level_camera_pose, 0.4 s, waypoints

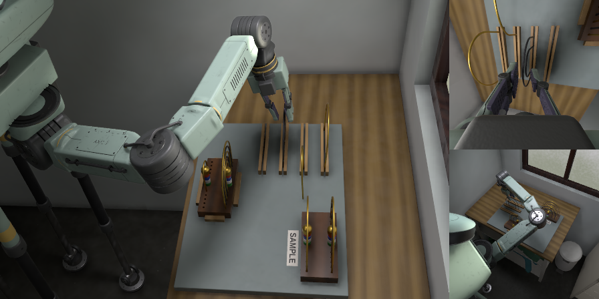R 44 969 998, 24 97 -2, -96 24 11, 24. Base. Camera 1126, -7 74 67, 100 10 0
R511742499524597498404524511024 B500500500

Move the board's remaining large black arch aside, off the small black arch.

R511742499524597497404524510000
